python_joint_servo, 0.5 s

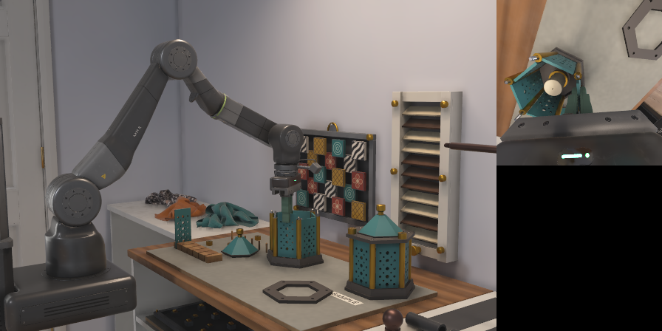R joints 6 45 72 0 62 50, 618 -124 968, 0 0 -100, -83 -56 0, 3. Torso joints 484. Base. Camera -364 -1486 1325, 53 84 -12, 85 -53 -1
arm.servo_j([0.104, 0.788, 1.262, -0.002, 1.089, 0.876])
arm.gripper.move(0.003)
torso.move(0.484)
base.move(0.000, 0.000, 0.000)

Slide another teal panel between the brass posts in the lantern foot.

arm.servo_j([0.103, 0.805, 1.272, -0.002, 1.062, 0.876])
arm.gripper.move(0.000)
